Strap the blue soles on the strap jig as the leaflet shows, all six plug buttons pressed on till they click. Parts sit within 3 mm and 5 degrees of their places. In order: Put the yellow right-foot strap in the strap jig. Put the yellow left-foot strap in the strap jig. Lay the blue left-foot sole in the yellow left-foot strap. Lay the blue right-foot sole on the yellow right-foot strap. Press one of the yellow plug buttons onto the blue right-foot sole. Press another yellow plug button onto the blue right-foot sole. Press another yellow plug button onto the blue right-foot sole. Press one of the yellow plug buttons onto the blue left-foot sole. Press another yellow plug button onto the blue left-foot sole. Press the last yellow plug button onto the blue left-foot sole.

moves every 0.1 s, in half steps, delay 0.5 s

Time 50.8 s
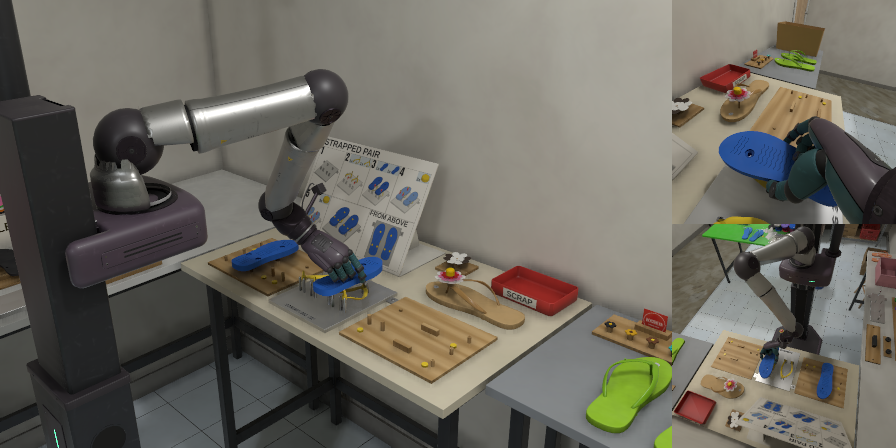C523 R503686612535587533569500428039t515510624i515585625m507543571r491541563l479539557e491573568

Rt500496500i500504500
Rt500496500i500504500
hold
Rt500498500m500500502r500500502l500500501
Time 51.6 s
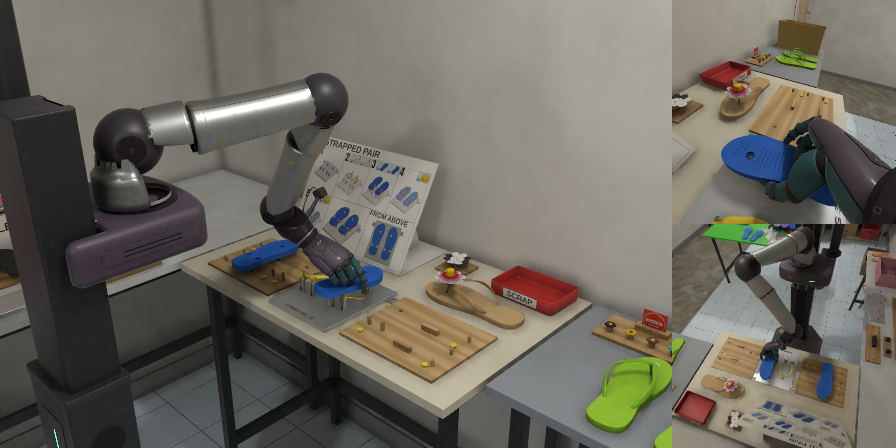C523 R503688612534588533570500428044t515507624i515589625m507543571r491541563l479539557e491574568

R498508499r500499501
R499508497
R499508497l500500501
R499508497
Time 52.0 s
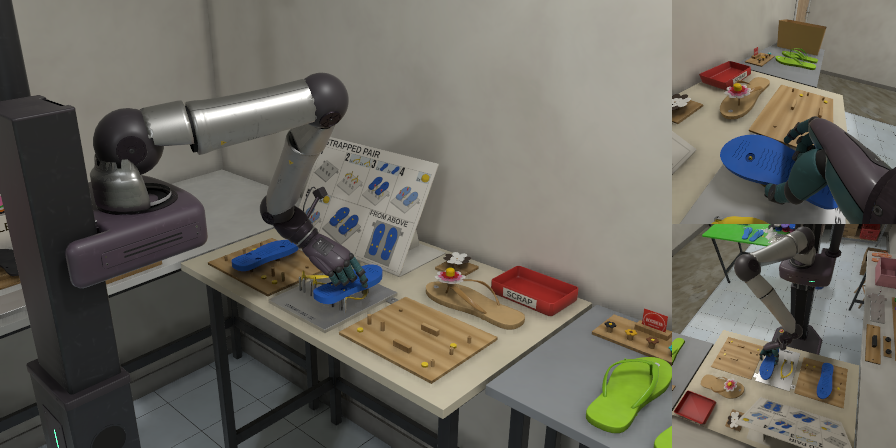C523 R503688612534588533570500428046t515505624i515589625m507543573r491541565l478539559e491574568

hold
hold
hold
hold
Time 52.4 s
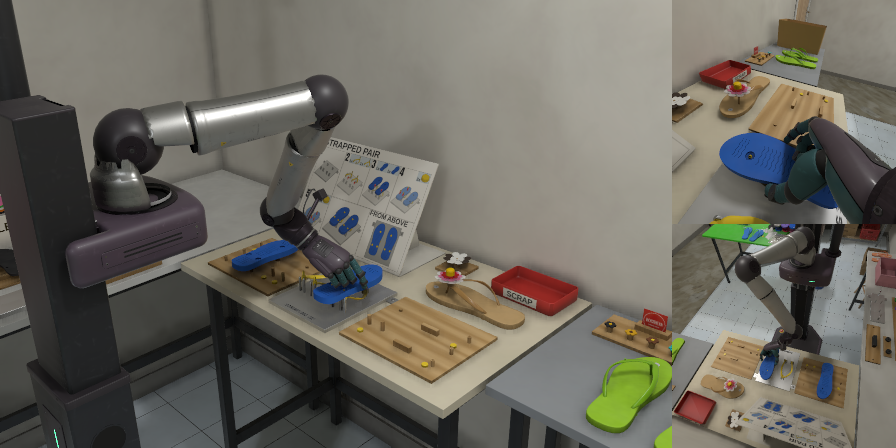C523 R503689612534588533570500428046t515505624i515589625m507543574r491540566l478539559e491575568

R498484499
R496470502t500495500i500505500
R483466515
R467474533
R443486559t500498500
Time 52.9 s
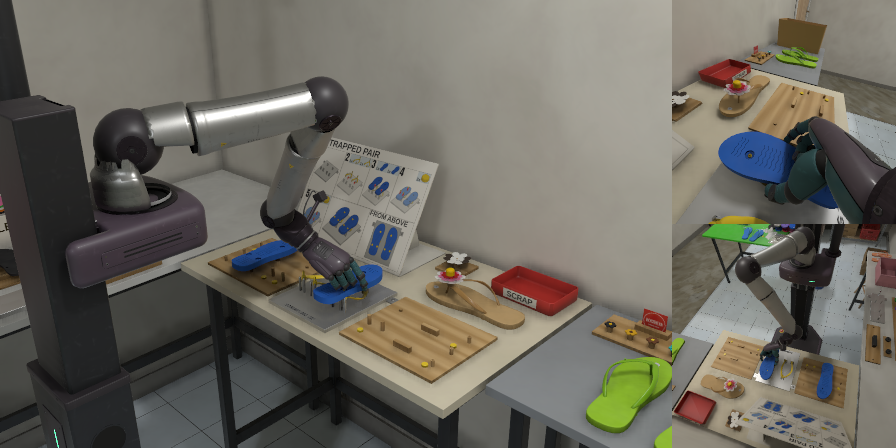C523 R503690612534588533570500428046t515505624i515589625m507543574r491540566l478539560e491576569

R426492576e474524567
R414496590e468534577
R408498593e460538581
R405500596e453536584
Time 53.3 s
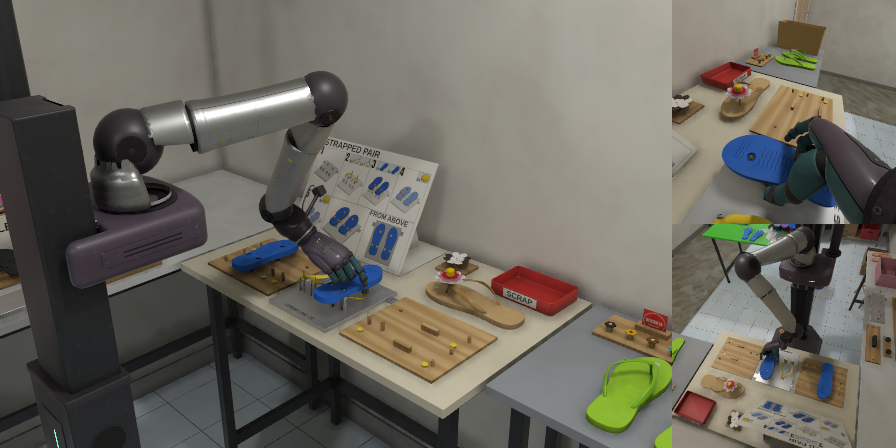C523 R501686614534588533570500428053t515501625i515594625m507543574r491540566l478539560e490573570

R404500598503500499500e444536588
R404498598e442534584
R405498596
R405498596
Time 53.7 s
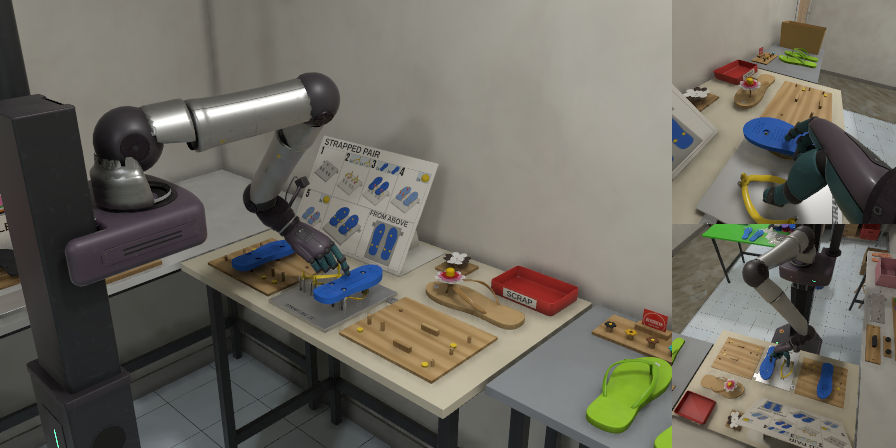C523 R490685625534588533570500428054t515500625i515594625m507543574r491540566l478539560e487576578

R405498596
R405502596
R408506593
R414512587
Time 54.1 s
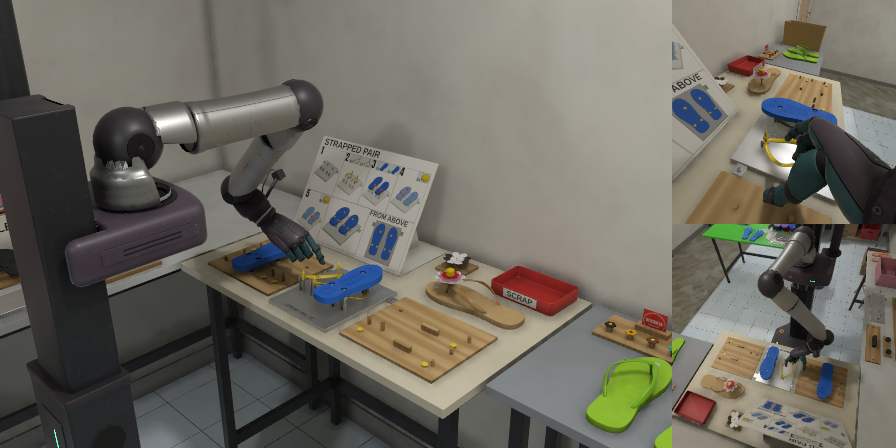C523 R473685643535588534570500428054t515500625i515594625m507543574r491540566l478539560e476583594

R423518576
R442526558
R459530538
R478524519
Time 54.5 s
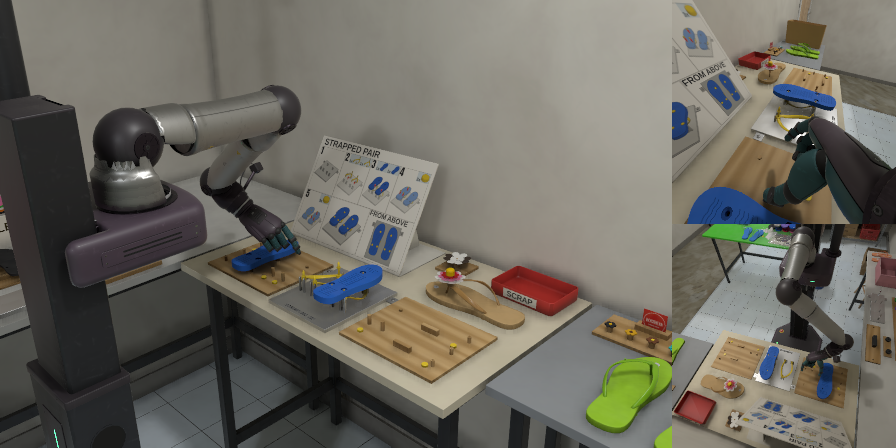C523 R458686659535588534570500428054t515500625i515594625m507543574r491540566l478539560e464588607

R490514508
hold
R501500498500502500500
Re502510497
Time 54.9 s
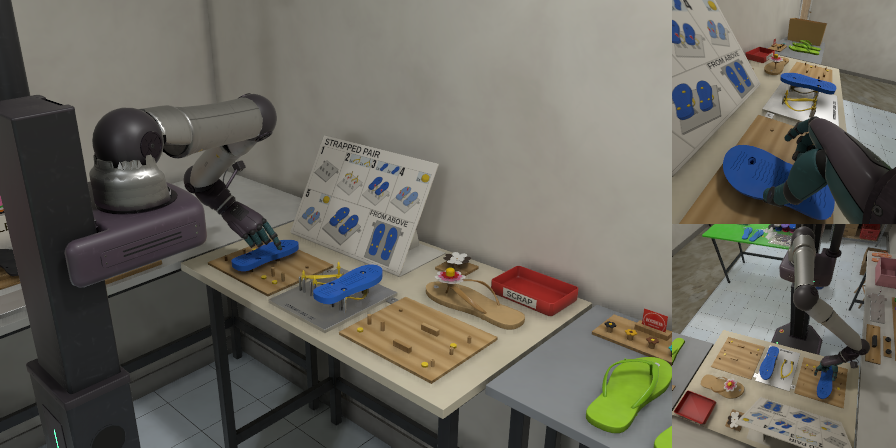C523 R448690669535588533569500428054t515500625i515594625m507543574r491540566l478539560e452594614

R499498497
hold
hold
hold
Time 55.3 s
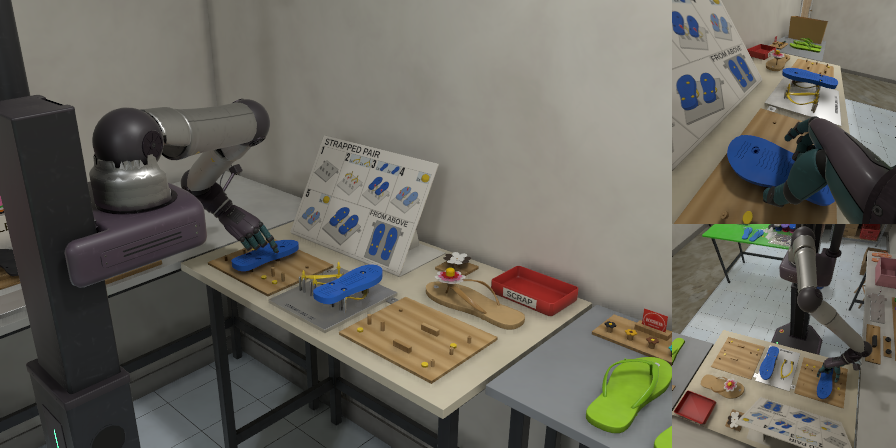C523 R447692671535588534569500428054t515500625i515594625m507543574r491540566l478539560e450596615

R501512498503500499500
R501524498
R501532498
R501532498
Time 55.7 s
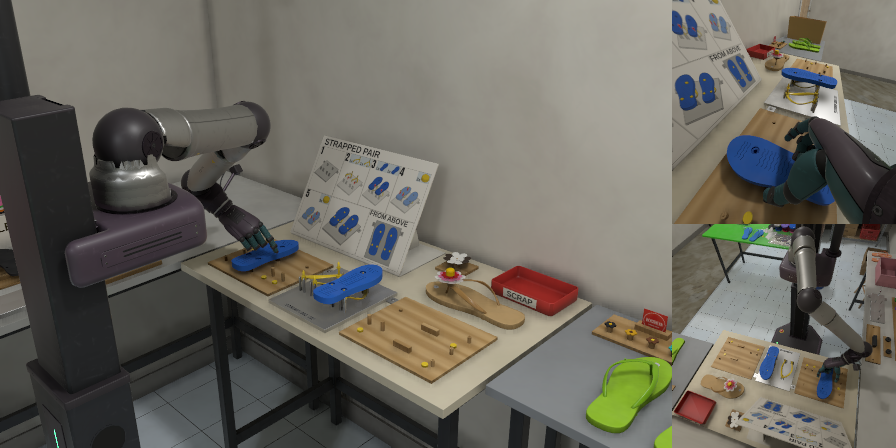C523 R446692671535588533569500428054t515500625i515594625m507543574r491540566l478539560e450597615

hold
hold
hold
R499500497t500505500i500493500
Rt500511500i500487500
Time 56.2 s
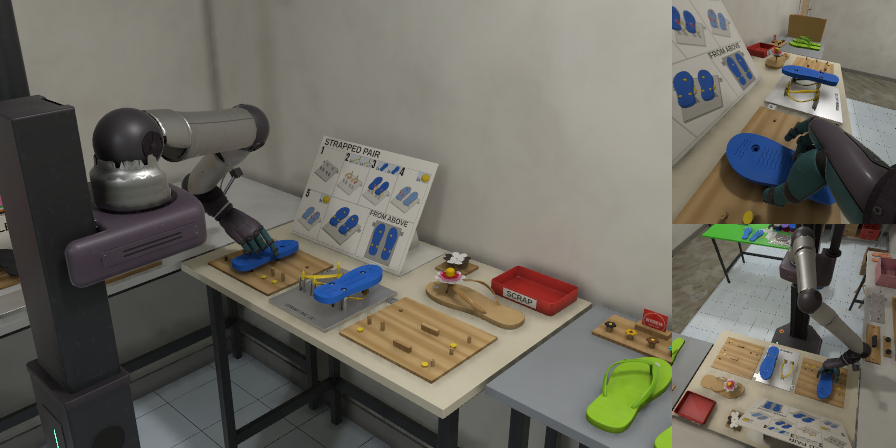C523 R447695671535587534569501428054t515500625i515594625m507543574r491540566l478539560e449599615

Rt500511500i500487500
Rt500510500i500494500
Rt500501500i500498500
Ri500497500m500500498r499501498l501500498
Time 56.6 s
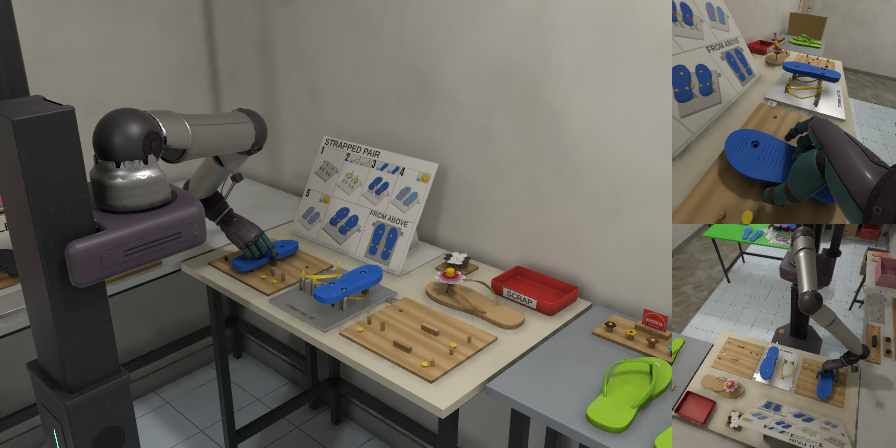C523 R447697671535587534569501428054t515500625i515594625m507543574r491540566l478539560e448601615

Ri500496500
Rt500502500m500500497r500500497l500500497
Rt500503500r500500498l500500498
hold
Rm500500499
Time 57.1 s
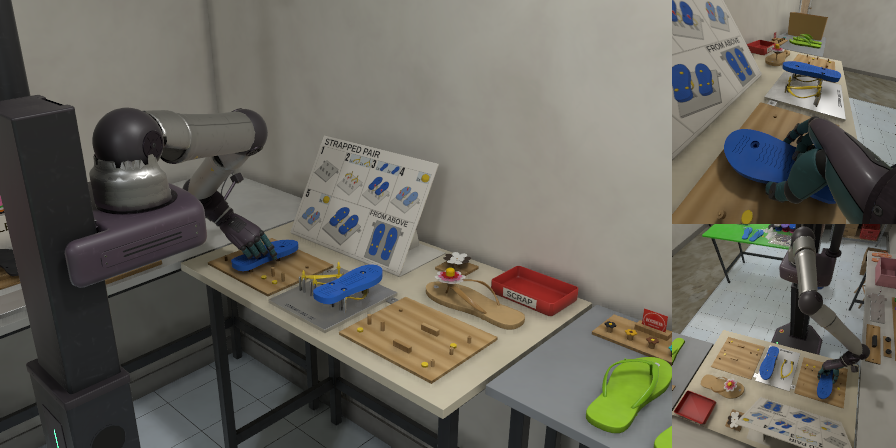C523 R447697671535587534569501428041t515507625i515584625m507543573r490540565l479539559e448601615

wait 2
R504472493
R511446486t500502500
R531424466
R554420442
R574434417m500500501
R588452402
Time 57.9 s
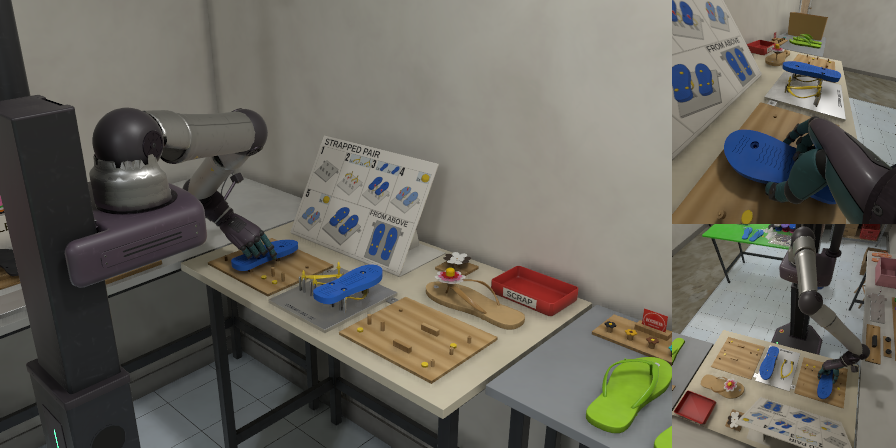C523 R447697671535587534569501428041t515507624i515583625m507543570r490540563l479539557e448601615

R596472395i500498500r500500501l500500501
R598486394e588464418
R598494392
R597500393
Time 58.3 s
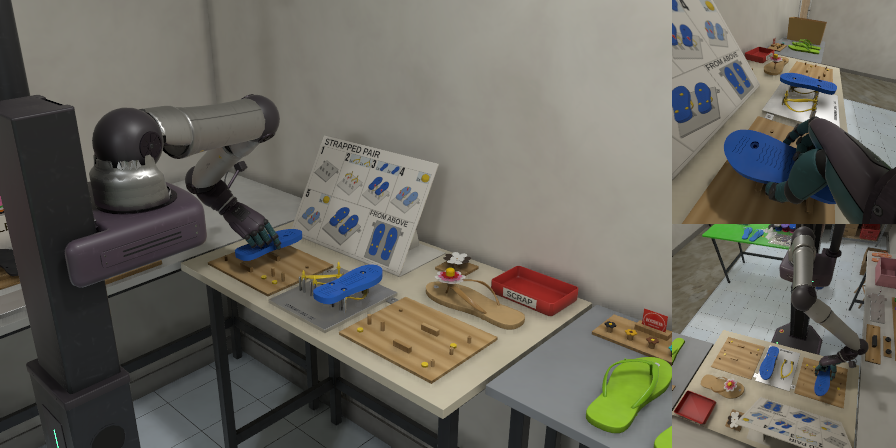C523 R452687666535587534569501428041t515507624i515583625m507543570r490540563l479539557e455593612

R590502401
R578506412
R559512433499500497500
R538518455
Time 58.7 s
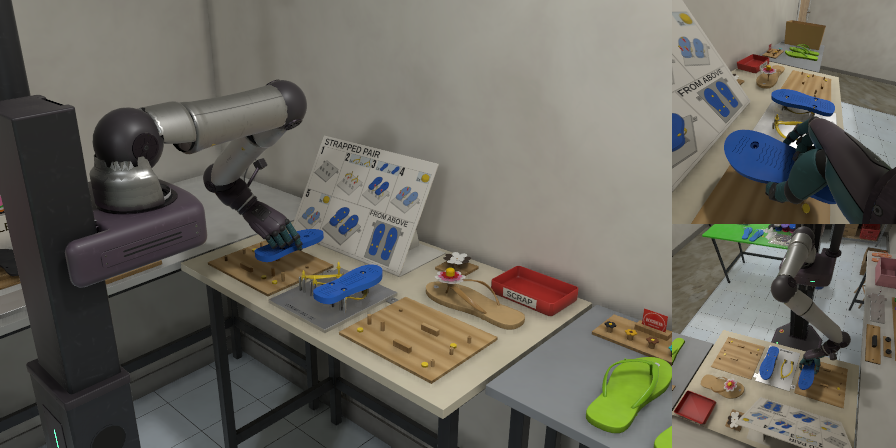C523 R469682648535587534569501428040t515508624i515583625m507543571r490540563l478539557e474583597

R520516477
R508510488500500500500
hold
hold
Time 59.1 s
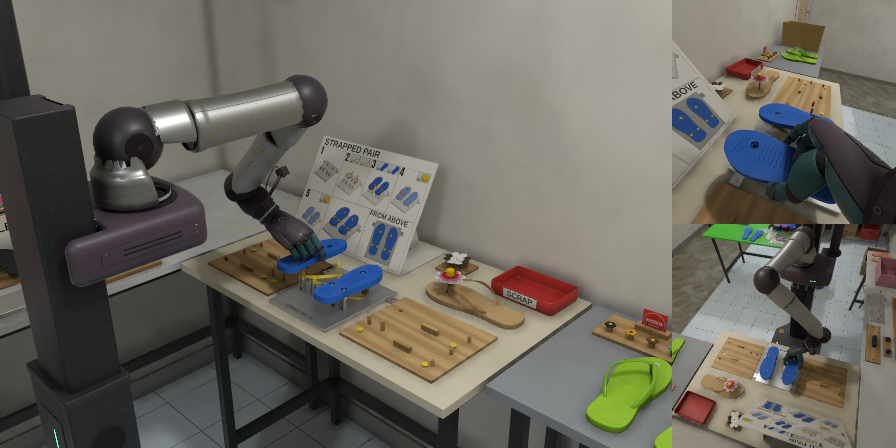C523 R482683634535587534569501428040t515508624i515583625m507543571r490540563l478539558e482578586

hold
hold
hold
hold
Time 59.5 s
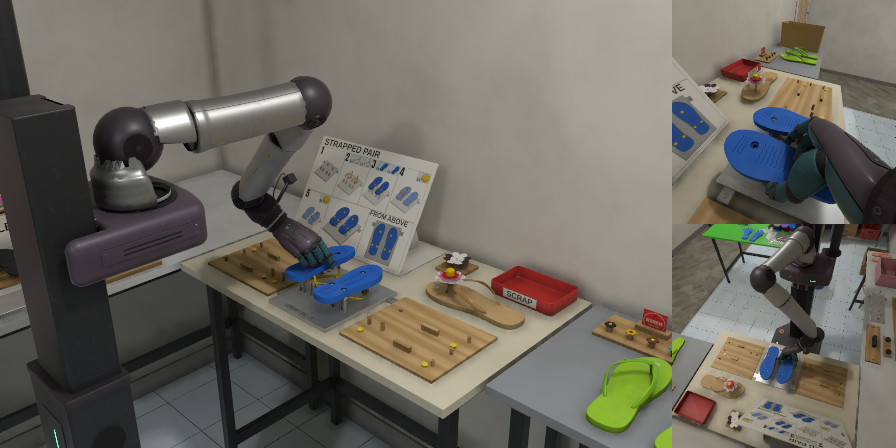C523 R485685631536587534569500428040t515508624i515583625m507543571r490540563l478539558e483579585

hold
R498500499
R497504498502498501500
R497508498
R499510497
R499508497
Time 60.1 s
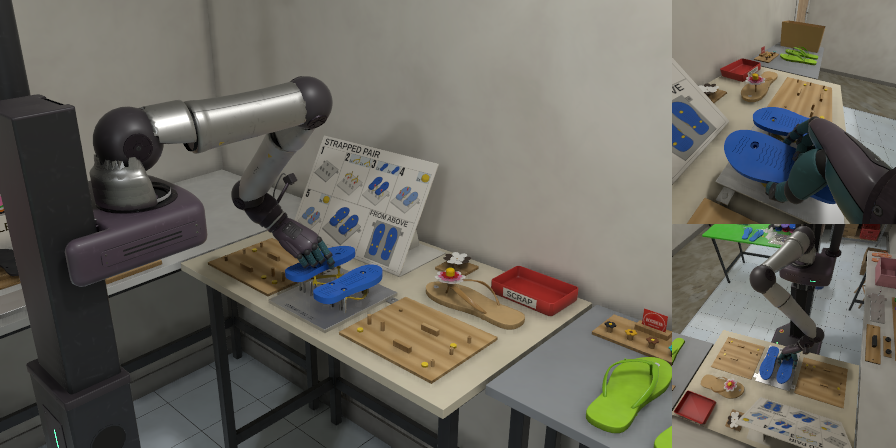C523 R485685631536587534569500428040t515508624i515582625m507543571r490540563l478539558e483579584

R501506498t500501500i500499500
R499504497
Rt500499500i500501500
Rt500497500i500503500
Rt500496500i500504500
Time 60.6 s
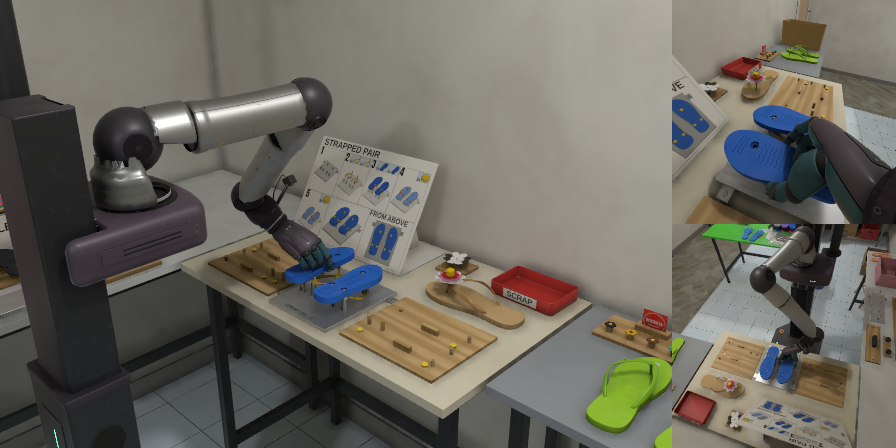C523 R485687631535587535570501428040t515508624i515582625m507543571r490540563l478539558e483580585

hold
Rt500499500i500504500m500500501r500500501l500500501
Rt500501500m500500502r500500502
Rt500501500m500500503
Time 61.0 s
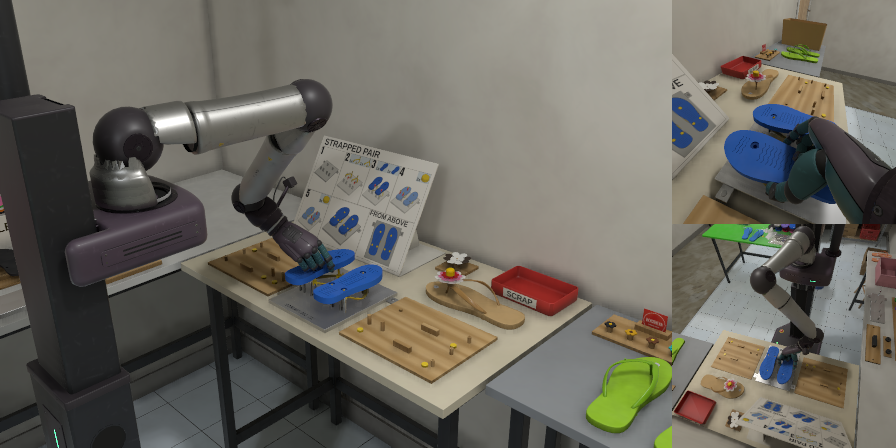C523 R485688631535587535570501428041t515507624i515583625m507543571r490540563l478539558e483580585

R498502499l501500501
R498504499r500500501
R499508497
R501508498
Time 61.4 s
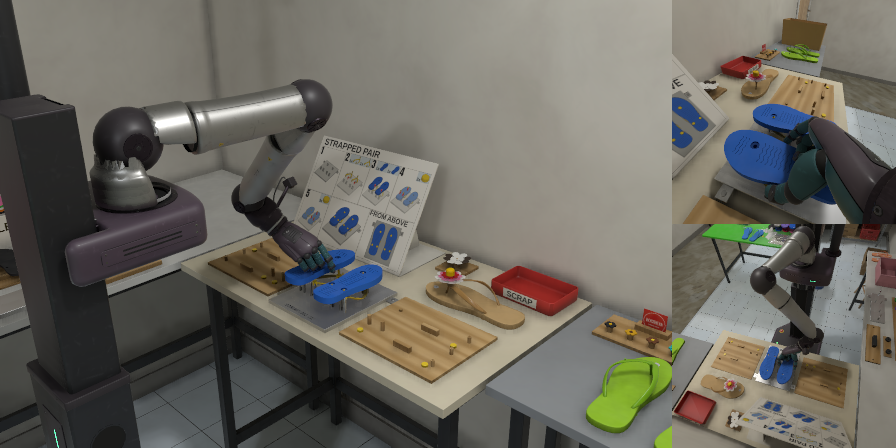C523 R485688631535587535570501428047t515504624i515589625m507543572r490540565l478539558e483580585

R501510498
R499508497
R499506497
hold
hold
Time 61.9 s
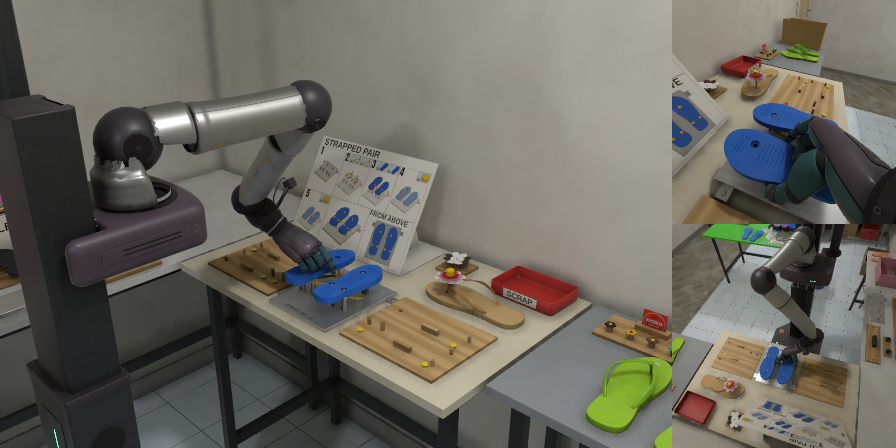C523 R485689631535587535570501428047t515505624i515589625m507543574r490540566l479539559e483581585

hold
R498486499
R498474499
R499468497
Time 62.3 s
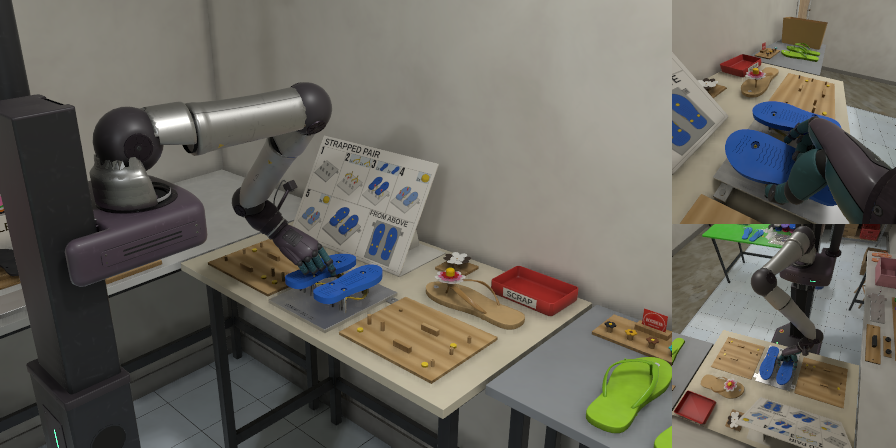C523 R485690631535587535570501428047t515505624i515589625m507543574r490540566l479539559e483582585

R499470497e504484490
hold
hold
hold
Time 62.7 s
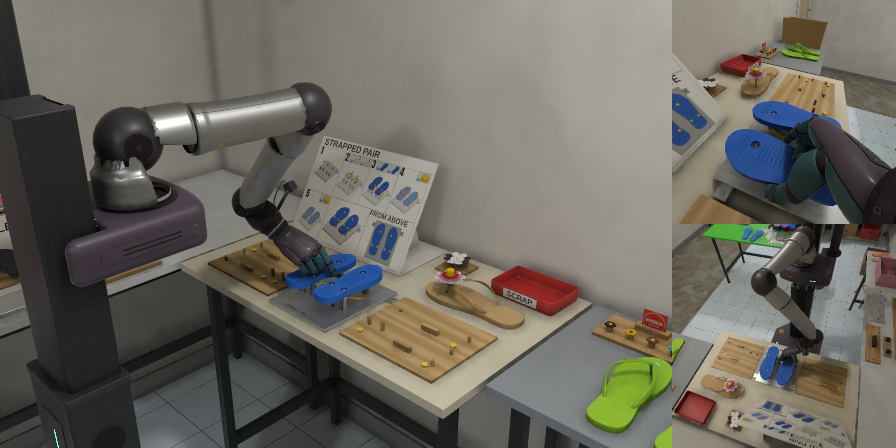C523 R485689631535587535570501428047t515505624i515589625m507543574r490540566l479539559e483581585

hold
hold
Ri500501500
Rt500496500i500505500
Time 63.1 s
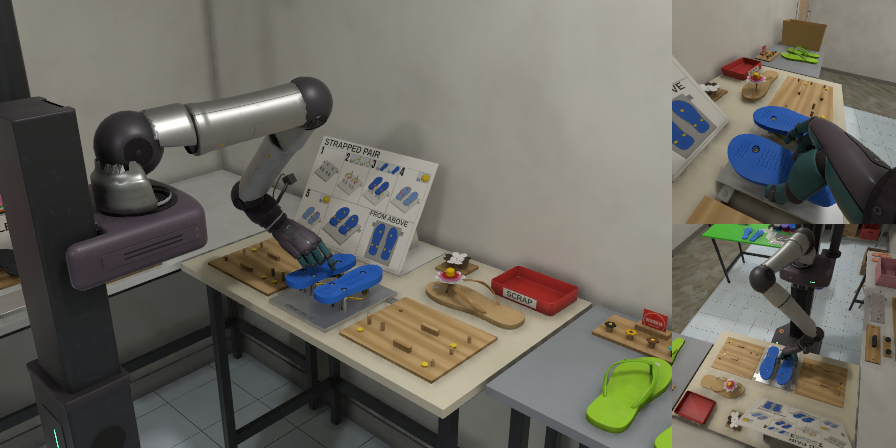C523 R485685631535587535570501428047t515505624i515589625m507543574r490540566l479539559e484579584

Rt500490500i500511500
Rt500485499i500514499
Rt501487498i501511498
hold
Rt500497499
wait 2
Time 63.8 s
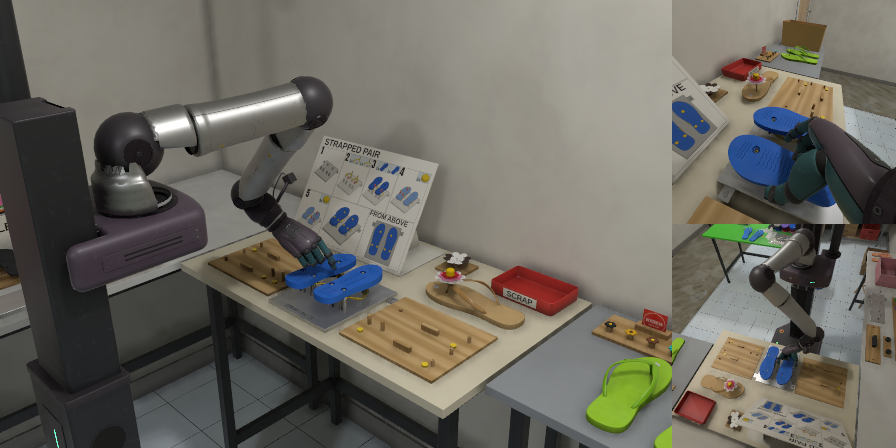C523 R485685631535587535570501428057t515498625i514597625m507543574r490540566l479539559e484579584

hold
hold
hold
hold
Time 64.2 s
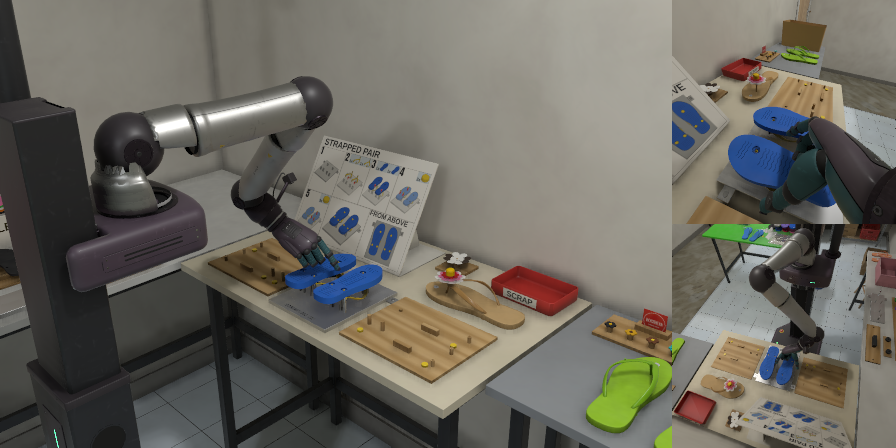C523 R485685631535587535570501428072t515488623i515605623m507543574r490540566l479539559e484579584

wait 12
R483498520495494504500t500515502i499483500
R465496544490486505500t500517499i499481497
R440496576482478510500t500516498i500483494
R424496596476472511500t500510492i501487484
R413496610474468514500t501512484i501489486e443518575
R408496614474466514500i501490491
R407498616473464516500t501511490i501491498
R407498616473464516500t501510496i501495500
R407502616474464514500t501510499i501495500
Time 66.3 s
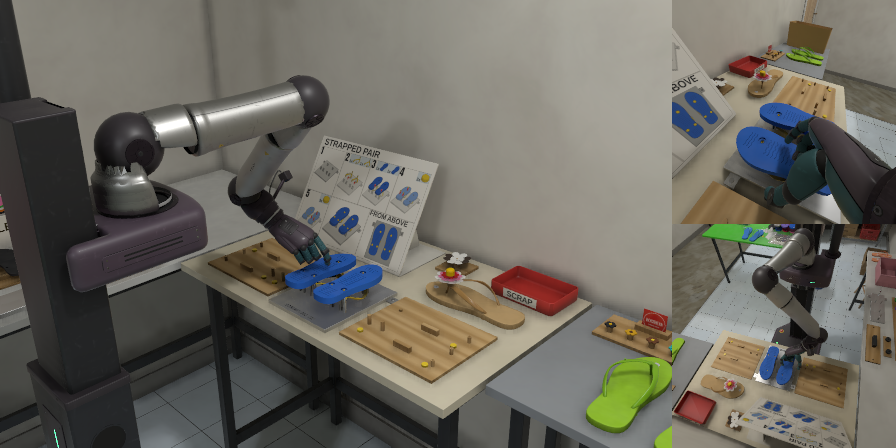C523 R479685638530590532575499434044t515505622i515585620m507543574r490540566l479539559e479579591

R410506616474466514500t500499499i500499499
R413518610474466514500i500499499m500500499r500500499l500500499
R417528604477468514500t500499500i500498500m499500500r500500501l500500501
R427540589481472511500r500500501
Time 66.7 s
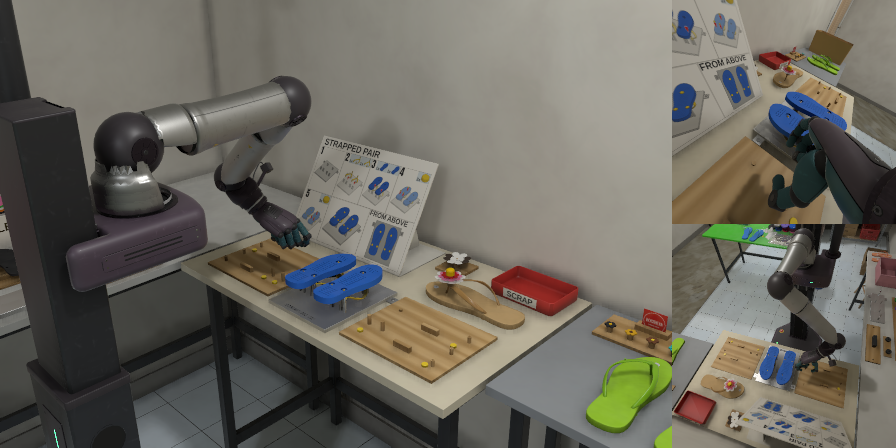C523 R466685654519595524585496447027t516516608i516573608m507543574r490540566l479539559e471582600

R440550571485478509500m500500501r500500501l500500501
R460558548490484505500t500503500
R476560530495490504500t500501500i500499500m500500499r500500499l500500499
R489544514t501503500m500501500
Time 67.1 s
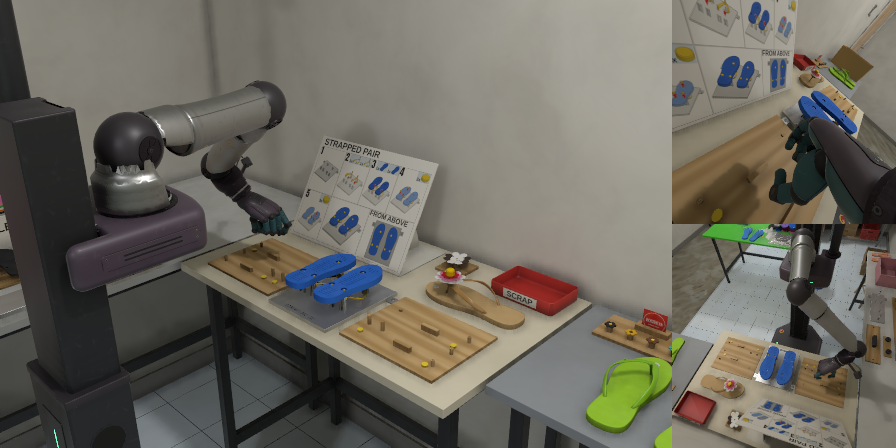C523 R451686672508599511593497465020t517521606i517569607m507543574r490540566l479539559e457586611

R495524504t500501500m500500499
R498508499t500502500m500500501
R499500497500500500500l500500501
Rt500501500
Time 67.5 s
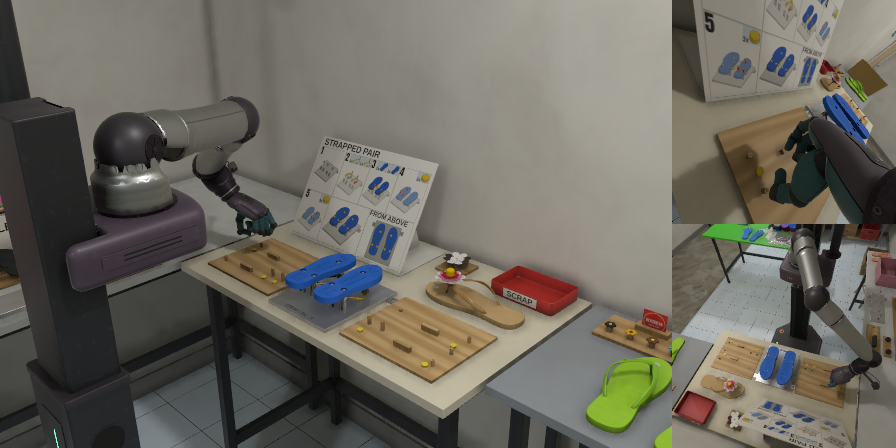C523 R440695686501600500598499478016t517524607i517567608m506543574r490540567l479539560e440599619

R499498497
hold
hold
hold
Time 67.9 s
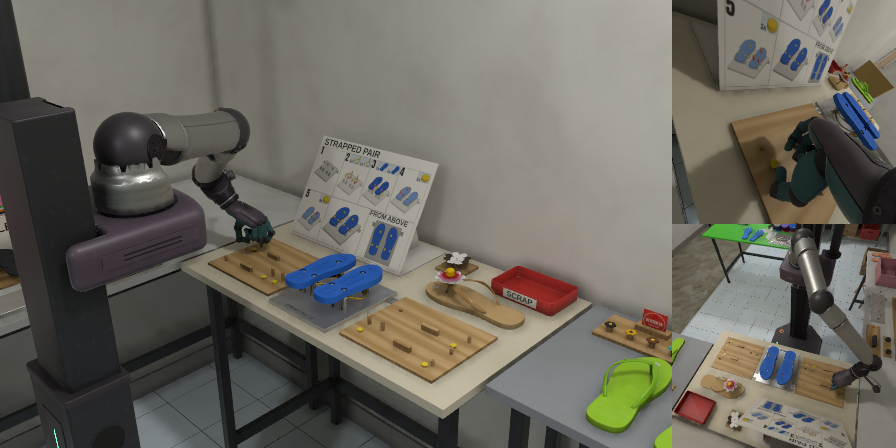C523 R439700687500600500598500480014t517526607i517567608m506543574r490540566l478539559e438601619

R499510497
R497522498
R497530498
R497530498
hold
R499510497
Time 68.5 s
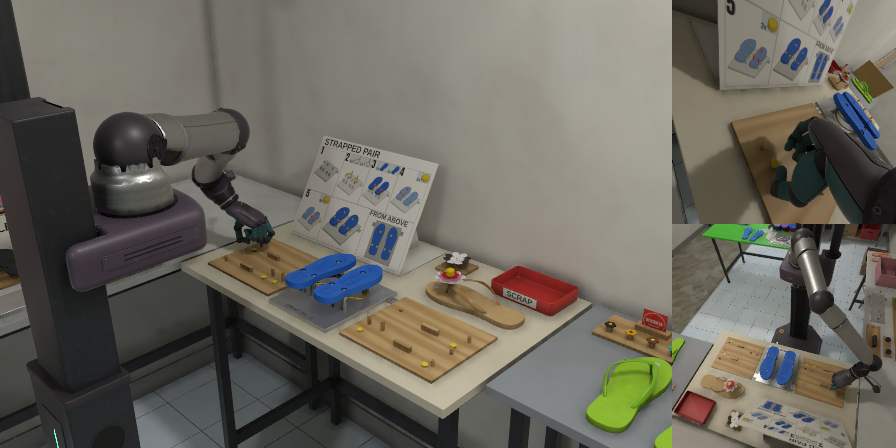C523 R439700687500600500598500480013t517527607i517567608m506543574r490540566l478539560e438602619

hold
hold
hold
Rt501505500i501495500
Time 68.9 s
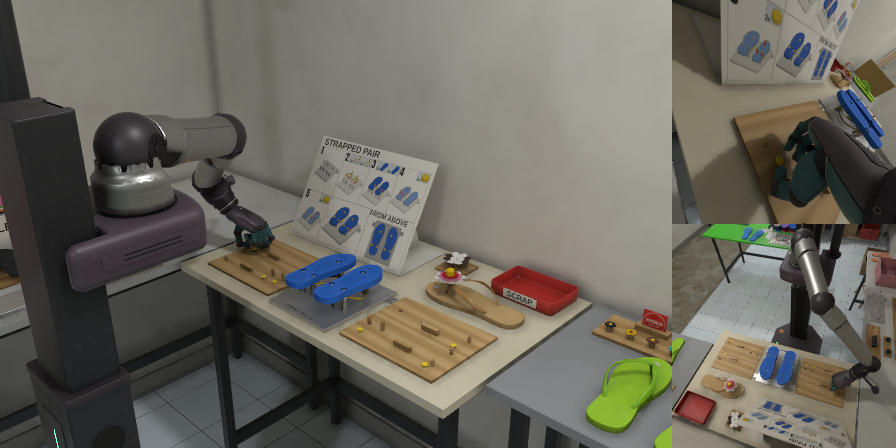C523 R438704687500600500598500480013t517527607i517567608m506543574r490540566l478539560e435605619

hold
Ri501495500
Rt500502500i500495500
Rt500501500i500495500
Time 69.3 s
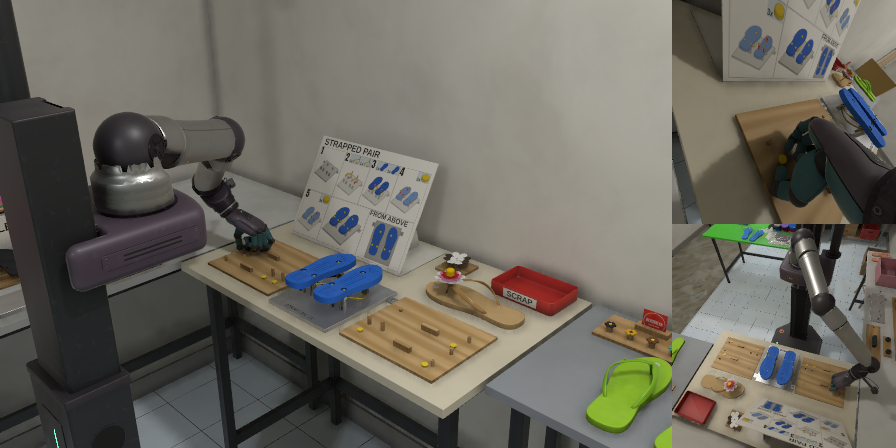C523 R438705687500600500598500480013t517527607i517567608m506543574r490540566l478539560e435606619

Rt499498500i500495500
Rt500496500i501495500
Ri501495500
Ri501495500
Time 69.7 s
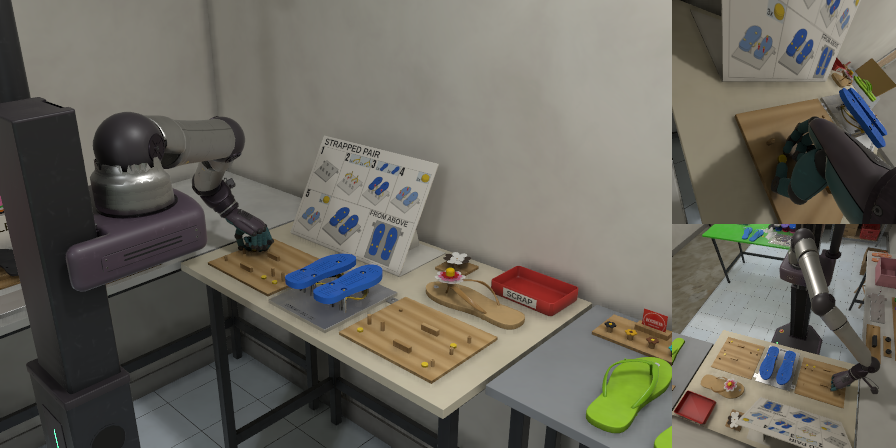C523 R438705687500600500598500480006t518531607i518562608m506543574r490540566l478539560e435606619

Rt500503499i500499499l501500499
Rt500506498i500498497m500500497r500500498l501500498
Rr500500497l501500497
Ri500496498m500500497
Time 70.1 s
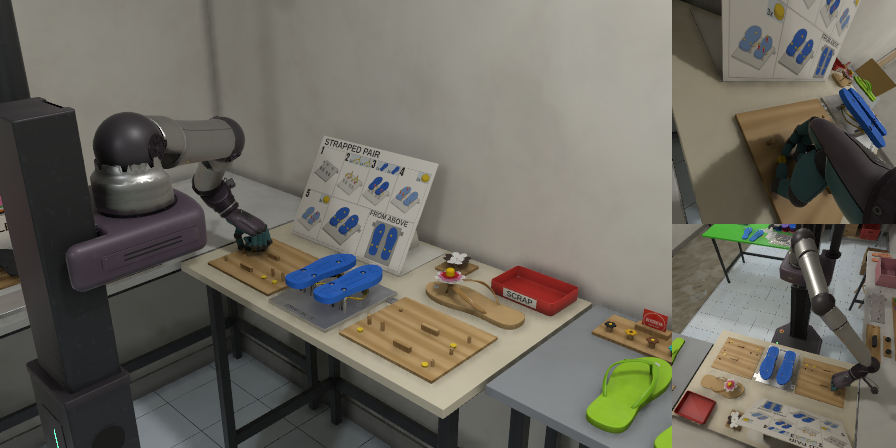C523 R438705687500600500598500480005t517529607i519556608m506543574r490540566l478539560e435606619

Rt500502499i501496499m500500497r500500497l500500497
Rm500500497r500500497
Rm500500497l500500498
Rm500500497r500501498l500501498
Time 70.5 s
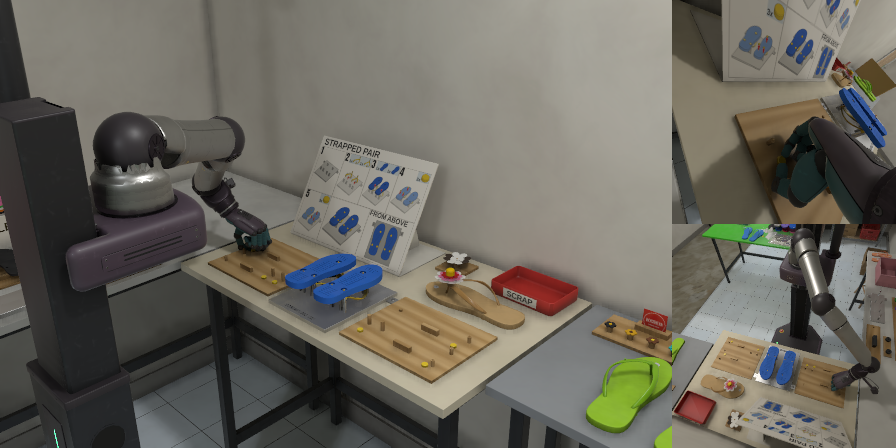C523 R438705687500600500598500480003t518531606i519555608m506543573r490540565l479539559e435606619

hold
R499496497
R502474497m500501498r500501498l500501499
R508446491500498500500
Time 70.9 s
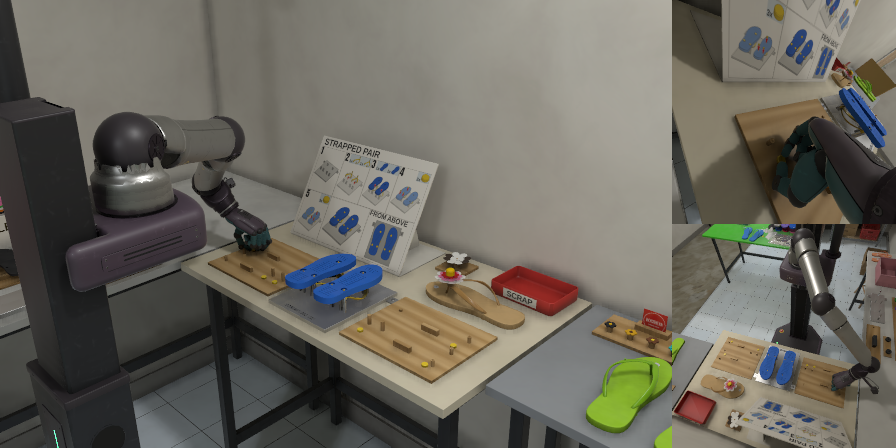C523 R438705687500600500598500480002t518532607i519555608m506543569r490540561l479539555e435606619

R525416476500496500500
R545402460500494500500
R569410437500492500500e614416454
R587428423500490500500
R599450411500488500500
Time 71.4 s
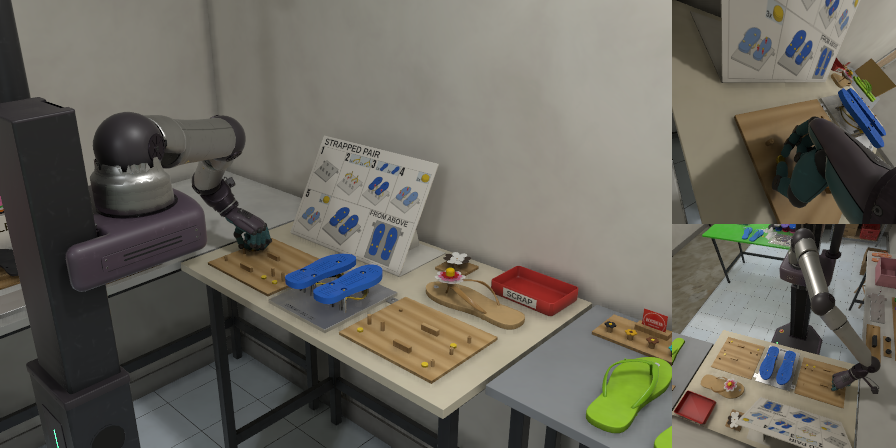C523 R438704687500600500598500480002t518532607i519555609m506544566r490541559l478541553e435605619

R604466407500486500500
R606480404500486500500
R606490404499486502500
R606494404499486502500
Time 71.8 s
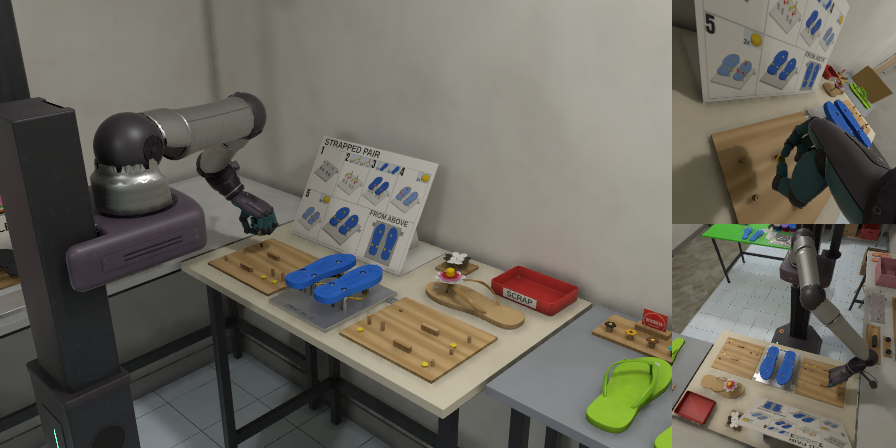C523 R445690681500600500599500483003t518532607i519555609m506544565r490542558l478541553e448592616

R609498404499486502500
R607500402500486500500
R606500404500486500500e562466407
R600502410500488500500e553476413
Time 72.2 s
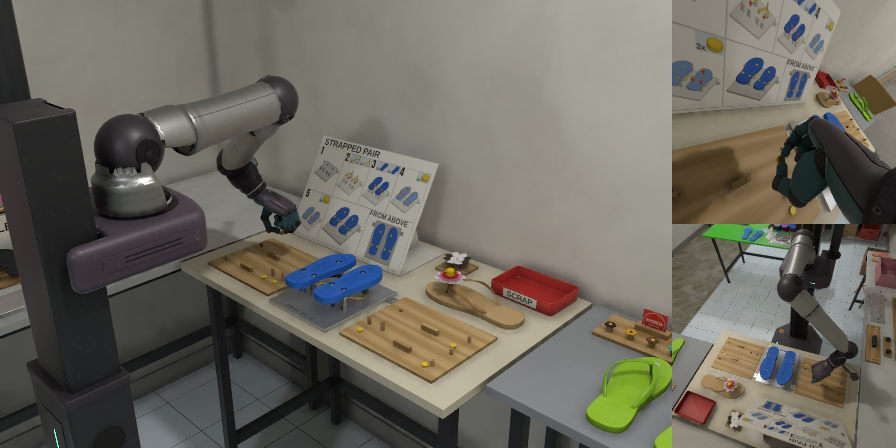C523 R462684667500600501600500491003t518532607i519555609m506544565r490542558l478541553e466582605

R590504418500488500500e544480419
R574508433500490500500e533486433
R556508450e523496453
R535506468
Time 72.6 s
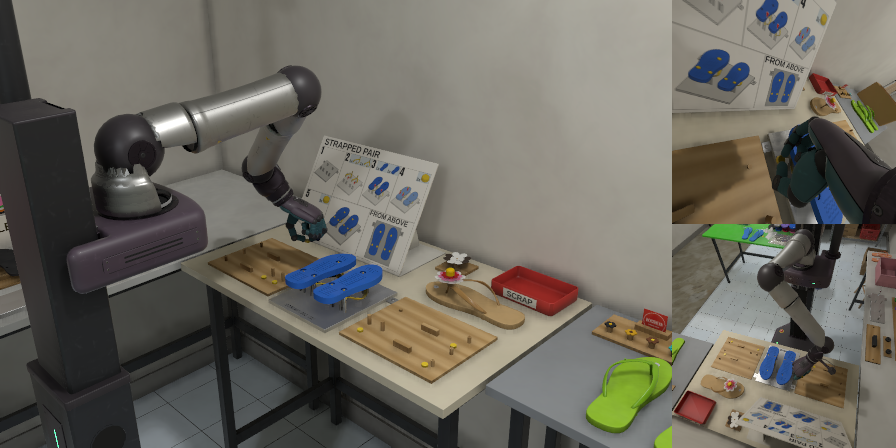C523 R482684650500600500600500500003t518532607i519555609m506544565r490542558l478541553e481573587

hold
hold
hold
hold
